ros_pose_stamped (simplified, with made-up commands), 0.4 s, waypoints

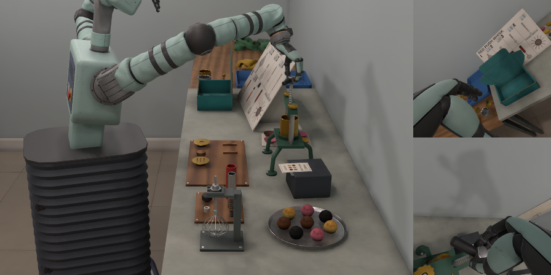R 620 -341 286, -2 -1 -100, 31 -95 0, 14, tips 10 26 104, 18 51 105, 3 55 105. L 293 399 390, 0 0 -100, -100 0 0, 81, tips 13 10 103, 18 -89 104, 3 -90 105. Base. Camera -130 -1968 827, 25 89 -39, 96 -28 -1
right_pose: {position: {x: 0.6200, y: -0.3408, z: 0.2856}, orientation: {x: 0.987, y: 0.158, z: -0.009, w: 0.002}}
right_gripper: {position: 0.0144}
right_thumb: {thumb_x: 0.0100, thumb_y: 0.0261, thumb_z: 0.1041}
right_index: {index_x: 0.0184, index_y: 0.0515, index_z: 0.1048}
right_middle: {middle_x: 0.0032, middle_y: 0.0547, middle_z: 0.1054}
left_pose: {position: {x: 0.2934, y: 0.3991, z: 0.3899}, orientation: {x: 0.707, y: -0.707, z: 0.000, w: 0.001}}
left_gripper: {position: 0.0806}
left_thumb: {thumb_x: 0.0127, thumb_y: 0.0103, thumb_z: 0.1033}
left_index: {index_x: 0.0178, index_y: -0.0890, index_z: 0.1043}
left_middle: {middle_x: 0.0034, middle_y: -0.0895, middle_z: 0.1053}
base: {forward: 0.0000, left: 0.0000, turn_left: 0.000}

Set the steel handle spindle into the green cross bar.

right_pose: {position: {x: 0.6200, y: -0.3413, z: 0.2844}, orientation: {x: 0.987, y: 0.159, z: -0.010, w: 0.002}}
right_gripper: {position: 0.0190}
right_thumb: {thumb_x: 0.0099, thumb_y: 0.0230, thumb_z: 0.1042}
right_index: {index_x: 0.0185, index_y: 0.0540, index_z: 0.1045}
right_middle: {middle_x: 0.0031, middle_y: 0.0575, middle_z: 0.1054}
left_pose: {position: {x: 0.2935, y: 0.3994, z: 0.3898}, orientation: {x: 0.707, y: -0.707, z: 0.000, w: 0.001}}
base: {forward: 0.0001, left: 0.0000, turn_left: 0.000}
